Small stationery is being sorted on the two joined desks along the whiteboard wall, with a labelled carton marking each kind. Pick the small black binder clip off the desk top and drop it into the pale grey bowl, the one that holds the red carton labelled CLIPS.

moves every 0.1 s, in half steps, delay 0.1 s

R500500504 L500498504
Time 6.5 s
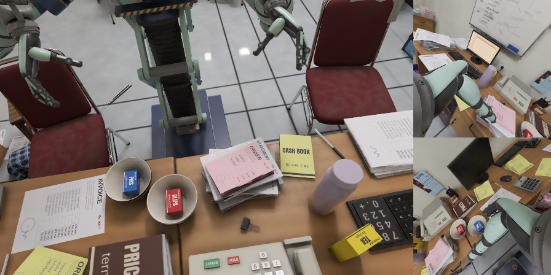C556 R400604364576559474444541429096t515488623i521606624m504606625r487607622e315609429 L538613384458552425412496547096t515512623i521394624m504394625r487393622e554650486

Lm500502500
L501498503i498500500m500519499r500511501
Li496500500m500544485r500542494
Li495500500m502555462r502563467
Lm502540457r503550448
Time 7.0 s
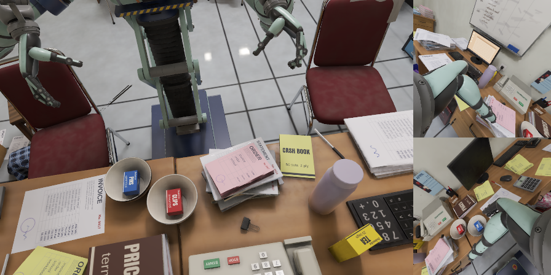C556 R400604364576559474444542429096t515488623i521606624m504606625r487607622e315609429 L538613384458552425412496547085t515512623i518395624m504429617r487424620e554650486

Li498500500m502517470r502522457
Lr501502478
Lm500501494r500500492
Li499500500m500500495r500500496
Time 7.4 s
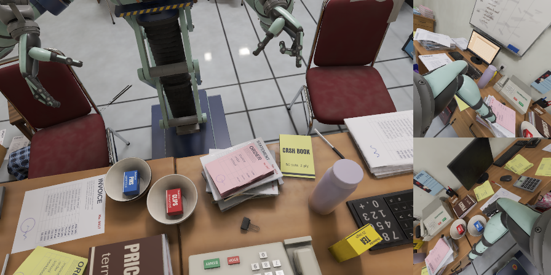C556 R400604364576559474444542429096t515488623i521606624m504606625r487607622e315609429 L538613384458552425412496547072t515512623i515395624m506457579r490460569e554650486

L498500492500504496500t500497501i500504501
L493500474503510488500t500493501i500507501
R499498502 L486502451507518478500t500490501i500509501
L480502431509526470500t500489500i500510500
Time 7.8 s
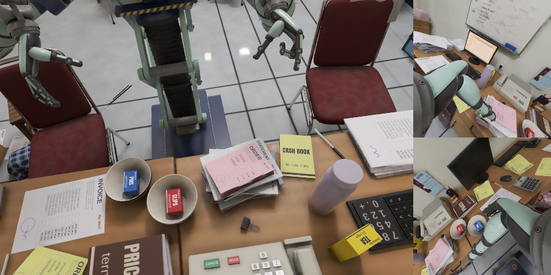C556 R400604364576559474444542429096t515488623i521606624m504606625r487607622e315609429 L537614380458556428414500551063t515507624i515401625m506457574r490460566e556648484

L475504416511532464500t500490500i500510500
L471504406513536461500t500490500i500510500
L468506400512538458500t500489500i500510500
L468506397512538458500t500494500i500506500
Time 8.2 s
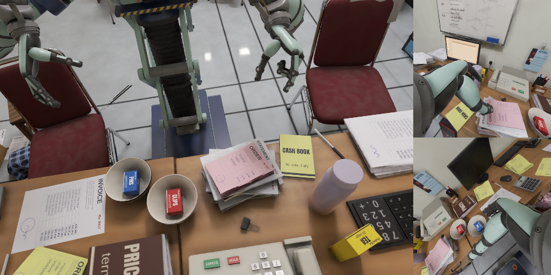C556 R400604364576559474444542429096t515488623i521606624m504606625r487607622e315609429 L531616362460573444431516570044t515494624i515414625m506457574r490460566e562638469

L467506399512538458500t500495500i500505500
L467506399512538458500t500496500i500503500
L464508399512538458500
L462510398511538457500i500504500
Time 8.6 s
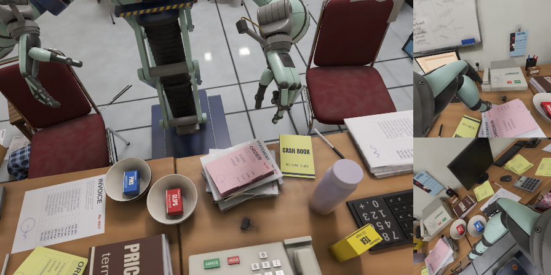C556 R400604364576559474444542429096t515488623i521606624m504606625r487607622e315609429 L524619340472588462460525588034t515487624i515420625m506457574r490460566e559628448

L462512398511538457500t501489499i501513499m500500498r500500498
L462512398512538458500t500499500i500501500m501500500r500500499
L464514404511536460500i500496500m500500501r500500501
L464516411510536461500m500500501r500500501
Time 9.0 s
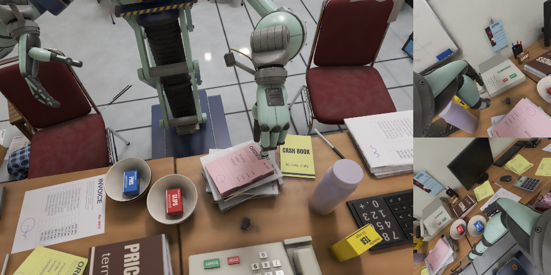C556 R400604364576559474444542429096t515488623i521606624m504606625r487607622e315609429 L518622319492597477493523597025t516482624i516426625m507457574r490460565e548618428

L467518420508532465500
L472518433508528469500
L474520444505524473500
L478518460505520477500
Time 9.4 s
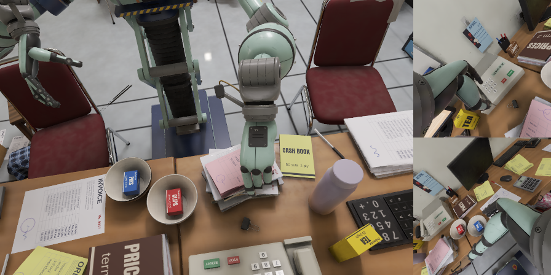C556 R400604364576559474444542429096t515488623i521606624m504606625r487607622e315609429 L512627302511598484520514597031t515485624i515421625m506457574r490460566e532605414

L483518475505516482500
L489512491502510489500
hold
hold
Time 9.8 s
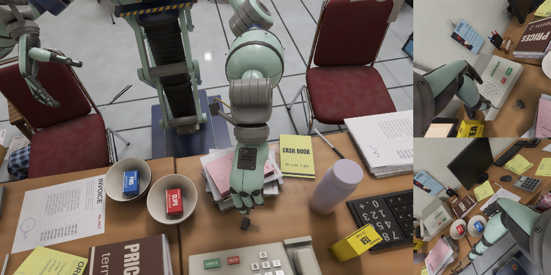C556 R400604364576559474444542429096t515488623i521606624m504606625r487607622e315609429 L510631295520597485530508595031t515485624i515421625m506457574r490460566e520598408

hold
hold
hold
L497496512
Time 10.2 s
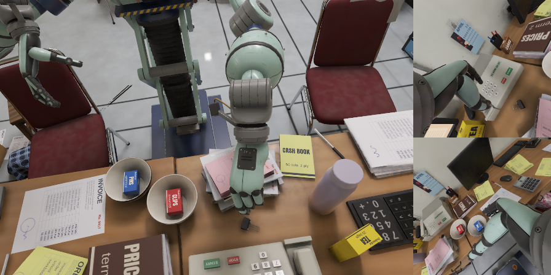C556 R400604364576559474444542429096t515488623i521606624m504606625r487607622e315609429 L510631296520597485530508595031t515485624i515421625m506457574r490460566e520598408

L498496515
L498496515
hold
hold
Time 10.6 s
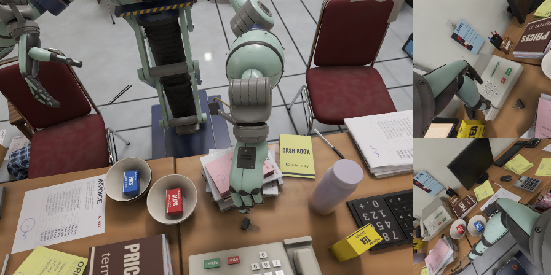C556 R400604364576559474444542429096t515488623i521606624m504606625r487607622e315609429 L510631296520597485530508595031t515485624i515421625m506457574r490460566e521598408

hold
R498502503 L498502511
R500512504e512524489 L498512511e471496489
R501526503e513538487 L500526512e471510489
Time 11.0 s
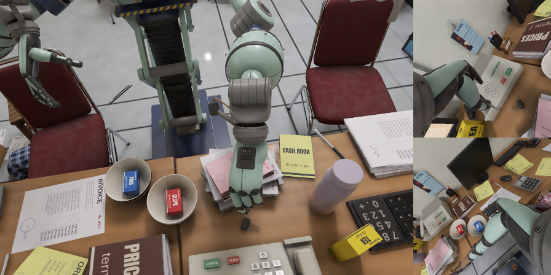C556 R400604364576559474444542429096t515488623i521606624m504606625r487607622e315609429 L510631296520597485530508595031t515485624i515421625m506457574r490460566e520599408

R501538503e513548487 L500538512e470524491
R499546502e510550492 L498544511e469528490
R498546503e510552492 L498546511e469528490
R498540503e511550490 L498540511e469524490
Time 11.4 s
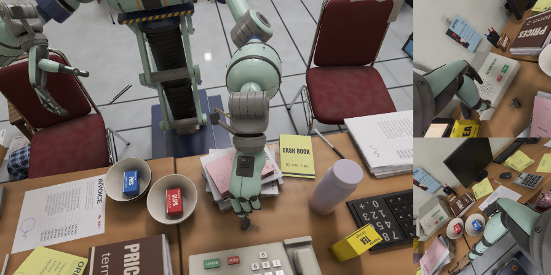C556 R400614364576560474444542429096t515488623i521606624m504606625r487607622e315616429 L510641296520597485530508595031t515485624i515421625m506457574r490460566e521606408

R500534504e510546488 L498532511e470520488
R501538503e510548488 L500536512e470524488
R501538503e513550487 L501536510e470526491
R499538502e512550489 L498538511e469526490
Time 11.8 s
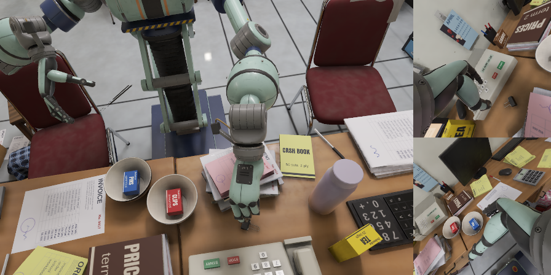C556 R400622364576559474444542429096t515488623i521606624m504606625r487607622e315625429 L510649296520597485530508595031t515485624i515421625m506457574r490460566e521615408

R498536503e512546489 L498534511e471522489
R498536503e509546489 L498536511e471524489
R500540504e510550488 L501536510e471526489
R501544503e512554489 L498544511e470532491
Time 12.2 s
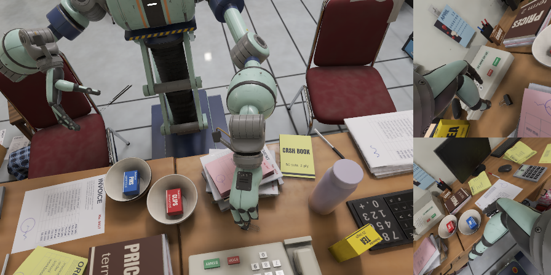C556 R400631364576559474444542429096t515488623i521606624m504606625r487607622e315634429 L510658296520597485530509595031t515485624i515421625m506457574r490460566e520623408

R499542502e512552489 L498542511e470530491
R499538502e512548489 L498538511e473526490
R498538503e509548489 L498536511e473524490
R500534504e511548486 L501532510e473526490
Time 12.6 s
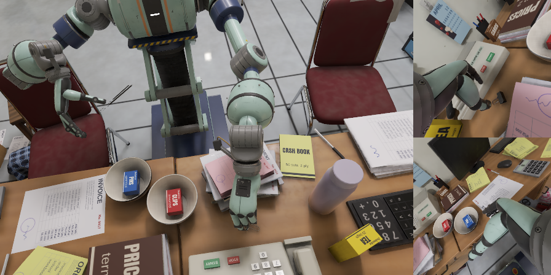C556 R400640364576559474444542429096t515488623i521606624m504606625r487607622e315643429 L510667296520597485530508595031t515485624i515421625m506457574r490460566e520632408

R501524503e513544482 L499524509e471520489
R499512502e514528485 L498510511e472504487
R499502502 L498500511
hold
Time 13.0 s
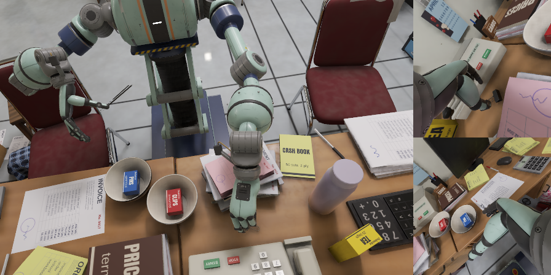C556 R400645364576559474444542429096t515488623i521606624m504606625r487607622e316650428 L510672296520597485530508595031t515485624i515421625m506457574r490460566e520639408

hold
hold
L499502509
L497516508500502500500
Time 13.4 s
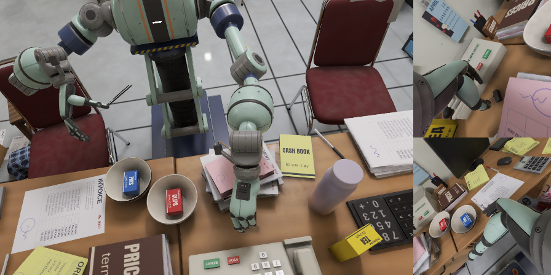C556 R400645364576559474444542429096t515488623i521606624m504606625r487607622e316650428 L510672296520597485530508595031t515485624i515421625m506457574r490460566e520638408

L495534508
L495548508
L499552509498500499500t500498500i500501500
L499540509t500494500i500504500
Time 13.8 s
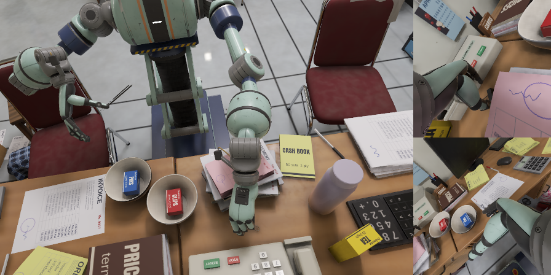C556 R400645364576559474444542429096t515488623i521606624m504606625r487607622e316650428 L509680296520597485531508595031t515485624i515421625m506457574r490460566e519641408

L500526512
L498508511t500495500i500504500
Lt500496500i500504500
L497498512
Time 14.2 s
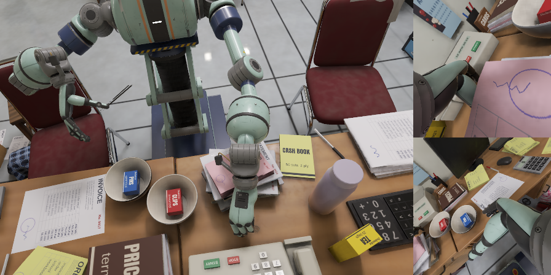C556 R400645364576559474444542429096t515488623i521606624m504606625r487607622e316650428 L509685295521597484531509595023t515479624i516426625m506457574r490460566e518644408

Lt500496500i500504500
Lt500496500
Lt500496500i499504500
Lt500496500i499504500
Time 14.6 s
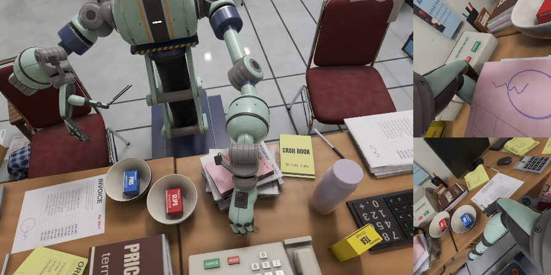C556 R400645364576559474444542429096t515488623i521606624m504606625r487607622e316650428 L509685295521597484531509595017t515475624i516429625m506457574r490460566e518644408

Lt500497499i500503499
Lt501490498i502509498m500500497r500500497
Lt501484495i502515496
L500494512t501484495i502515496m500500497r500500497
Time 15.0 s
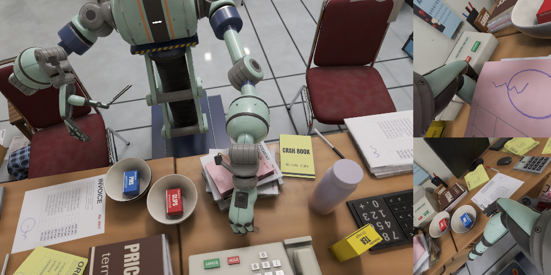C556 R400645364576559474444542429096t515488623i521606624m504606625r487607622e316650428 L509685295521597484531509595015t515474624i516431625m506457572r490460564e518644408

L498480511t501483496i502516496m500500497r500500497
L496462510t501484496m500500497
L488438511m500500497r500500497
L478420517498500499500m500500497r500499497
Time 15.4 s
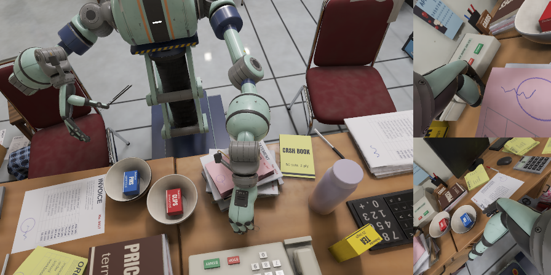C556 R400645364576559474444542429096t515488623i521606624m504606625r487607622e316650428 L509680295521597485531509595014t515473624i516431625m506457569r490460561e518643408

L456416522498498499500
L436424526498494499500m500500497r500499497
L417440531497494498500
L407456531497494498500
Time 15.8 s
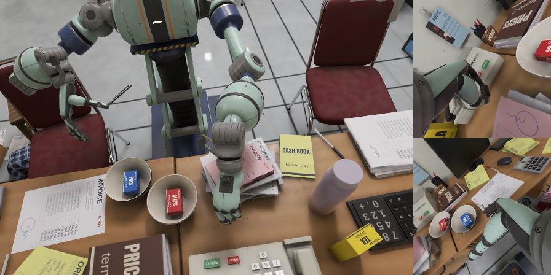C556 R400645364576559474444542429096t515488623i521606624m504606625r487607622e316650428 L498664299522596484529510595014t515473624i516431625m506456565r490459557e519639408

L399472533497494498500m500499498r500499499
L396482534497492498500e446492488
L396492534497492498500
L399498533497494498500
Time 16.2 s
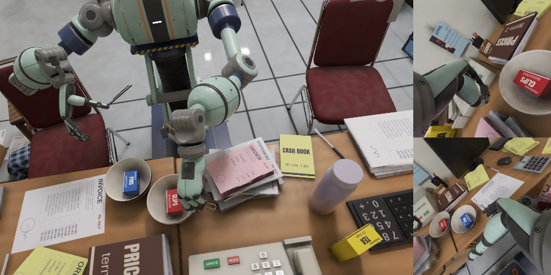C556 R400645364576559474444542429096t515488623i521606624m504606625r487607622e316650428 L477659305525595482524512596014t515473624i516431625m506456563r490458556e513639406

L396510534497494498500
L400520534
L415536529498498499500e447504498
L436548523e466494498
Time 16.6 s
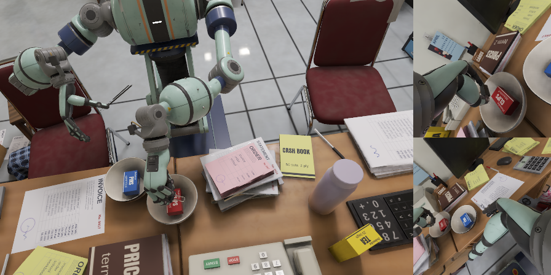C556 R400645364576559474444542429096t515488623i521606624m504606625r487607622e316650428 L456662311526595481520513597014t515473624i516431625m506456563r490458556e502641405

L464546515499498502500e479498499
L485540509e484504499
L497524505e486508500
hold
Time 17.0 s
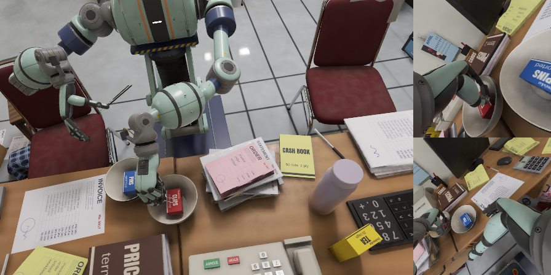C556 R400645364576559474444542429096t515488623i521606624m504606625r487607622e316650428 L449671313526595481519514597014t515473624i516431625m506456563r490458556e500641405

hold
hold
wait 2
L502498504
hold
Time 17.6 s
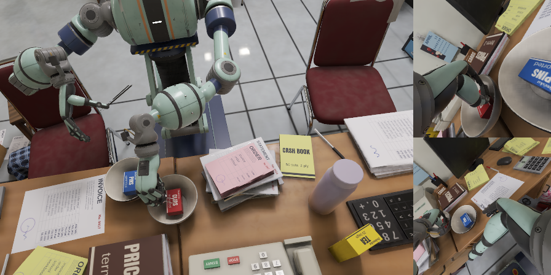C556 R400645364576559474444542429096t515488623i521606624m504606625r487607622e316650428 L449672313526595481519514597014t515473624i516431625m506456563r490458556e500642405

L502498504
hold
hold
L500496504t501488497i501513497r500499500
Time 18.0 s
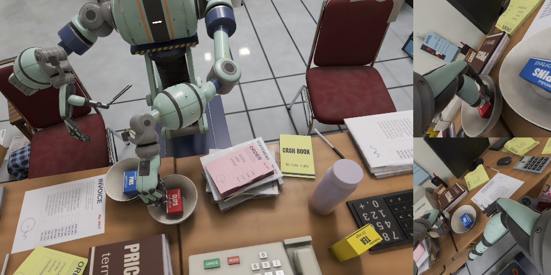C556 R400645364576559474444542429096t515488623i521606624m504606625r487607622e316650428 L449672313526595481519514597014t515473624i516431625m506456563r490458556e500642405

L500494504t500496499i500504499r500499500
Lt500501500i500499500r500501500
Lr500501500
Lt500501500
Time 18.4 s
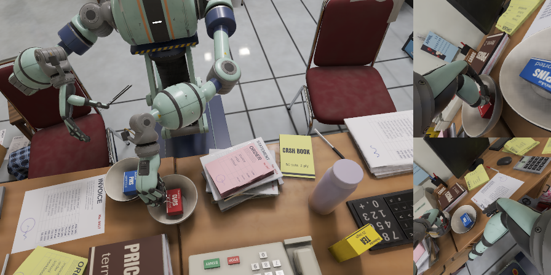C556 R400645364576559474444542429096t515488623i521606624m504606625r487607622e316650428 L449671313526595481519514597017t515474624i515429625m506456563r490458556e500642405

L501496506i500499500
L501482506t500503500i500497500
L503462507t500502500i500498500m500500501
L502436515498500499500t500506500i500496500m500501503r500501502
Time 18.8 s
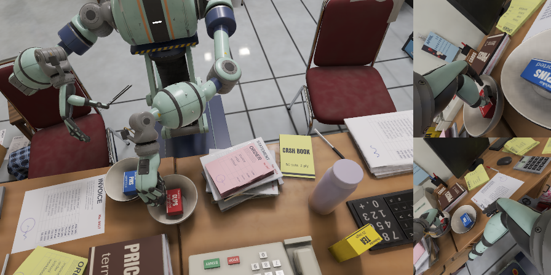C556 R400645364576559474444542429096t515488623i521606624m504606625r487607622e316650428 L450669313526595481519514597020t515476624i515427625m506456563r490458556e500641405

L505416527496500500500t500509500i500493500m500500506r500501505
L509408541494500501500t500511500i500490500m500501507r500502506
L516412557493500503500t500512500i500489500m500500506r500501506
L517422570492500502500t500510500i500490500m500500505r500500505e541482502
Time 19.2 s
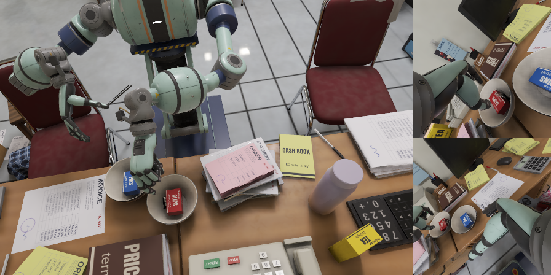C556 R400645364576559474444542429096t515488623i521606624m504606625r487607622e316650428 L451652319526594478519518597034t515486624i515418625m506457570r490460561e504636405

L519436576493500500500i500495500e542488505
L517456567494500501500r500500502e535496505
L512472552m500500501e521500504
L506486528
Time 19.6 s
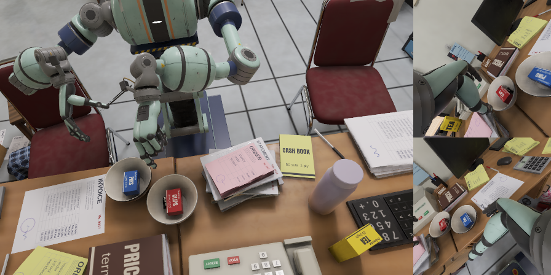C556 R400645364576559474444542429096t515488623i521606624m504606625r487607622e316650428 L455640333524593472519523595045t515494624i515412625m506456574r490460566e514633406

L501494510
hold
hold
hold
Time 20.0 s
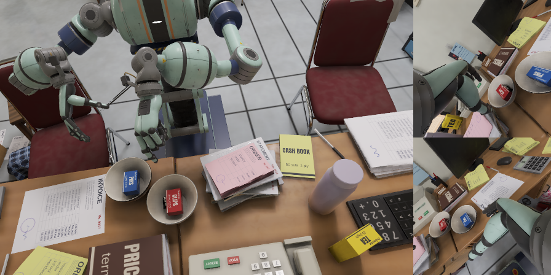C556 R400645364576559474444542429096t515488623i521606624m504606625r487607622e316650428 L455639335524593473519523595046t515495624i515412625m506456574r490460566e516633406

hold
hold
hold
hold
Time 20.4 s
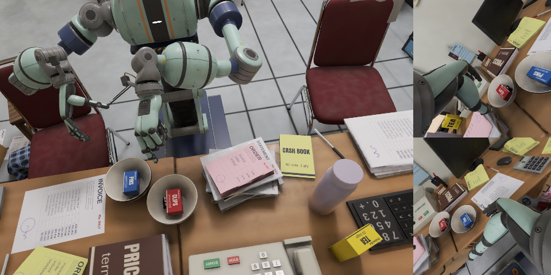C556 R400645364576559474444542429096t515488623i521606624m504606625r487607622e316650428 L455639335524593473519523595046t515495624i515412625m506456574r490460566e516633406

hold
hold
hold
hold
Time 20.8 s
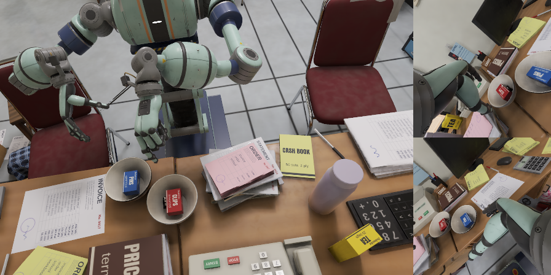C556 R400645364576559474444542429096t515488623i521606624m504606625r487607622e316650428 L455639335524593473519523595046t515495624i515412625m506456574r490460566e516633406

done
